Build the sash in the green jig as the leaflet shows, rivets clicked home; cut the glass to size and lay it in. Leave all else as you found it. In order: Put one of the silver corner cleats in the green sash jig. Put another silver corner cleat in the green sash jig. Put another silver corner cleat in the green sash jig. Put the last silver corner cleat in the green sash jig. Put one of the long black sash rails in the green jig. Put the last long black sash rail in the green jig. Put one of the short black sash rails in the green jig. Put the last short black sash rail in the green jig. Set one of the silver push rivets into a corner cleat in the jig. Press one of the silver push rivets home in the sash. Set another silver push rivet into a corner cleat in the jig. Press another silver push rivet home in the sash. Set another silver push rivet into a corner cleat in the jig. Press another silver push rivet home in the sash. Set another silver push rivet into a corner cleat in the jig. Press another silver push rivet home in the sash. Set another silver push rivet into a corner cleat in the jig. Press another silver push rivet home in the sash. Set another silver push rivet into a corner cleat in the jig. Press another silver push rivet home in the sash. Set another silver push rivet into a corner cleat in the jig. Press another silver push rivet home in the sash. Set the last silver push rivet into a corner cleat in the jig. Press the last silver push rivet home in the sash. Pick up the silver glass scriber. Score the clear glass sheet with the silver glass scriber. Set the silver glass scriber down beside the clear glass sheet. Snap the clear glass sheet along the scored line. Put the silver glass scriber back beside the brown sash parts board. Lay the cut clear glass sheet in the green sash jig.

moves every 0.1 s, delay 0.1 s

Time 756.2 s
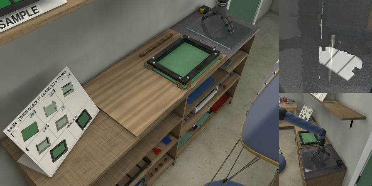C546 R642773676500600500573500431152t500379654i515618660m485619660e695636596

R503523496t500507506
R504525496t500508507
R500500500500500500500t500510508m500498501
R500501501t500511509
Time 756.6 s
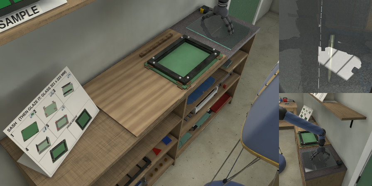C546 R642773676501600499573499432152t500378654i515617661m485617661e694637596

Rt500508507i500499501
Rm500499501
Rt500504504
R502502497t500504503i500499501
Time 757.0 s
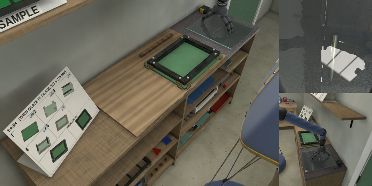C546 R642772677500600499573499432152t500384659i515617661m485618661e695636596

R500494498t500503502m500500501
R496487501t500502501
R487486509499500499500i500500499m500500499
R478490515498500497500t500499499i500501499m500500499
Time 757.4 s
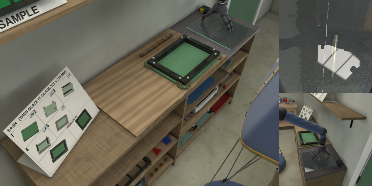C546 R641770678500600499573499431152t500386661i515617661m485618661e696635595

R476497516497500496500t500496497
R480503513498500497500t500496497i500502499
R491509505t500496497
R501511498
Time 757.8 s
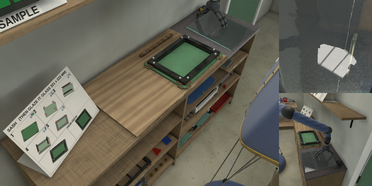C546 R631770685504600495573494432152t500383658i515618660m485617661e676638599

R507506494t500499499
R507500492
R508498491
R508499491
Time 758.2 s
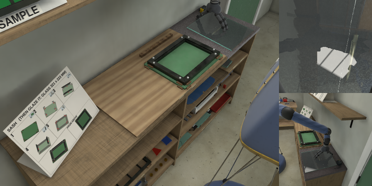C546 R634773683504600496573494432152t500380656i515618660m485617661e678639598

R508499492t500502501
R506498493
R504498495t500502502
Rt500502502
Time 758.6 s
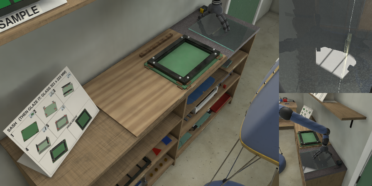C546 R636773681505600496573494432152t500380656i515618660m485617661e682638598

Rt500503502
Rt500503502
R501496498
R501489499
R502483498e495494501
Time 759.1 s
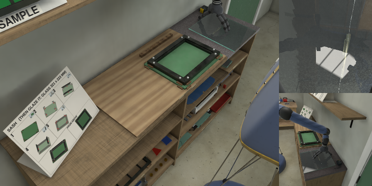C546 R636772681505600496573494432152t500381656i515618660m485617661e682638598

R508484492501500501500t500502502
R516489485502500502500t500501501
R522497482502499503500t500499499
R521504483502499503500
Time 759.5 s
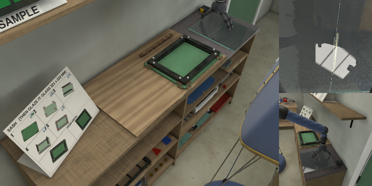C546 R642767676502600498573497432152t500383658i515618660m485617661e697634595

R513511489
R504515495500500501500
R499513497
R500510498
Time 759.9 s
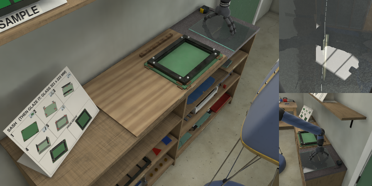C546 R645773674500600500574500432152t500381656i515618660m485617661e701635594

R501511498
R501514498m500501499
R501517499t500502503
R501520499t500503504m500502499
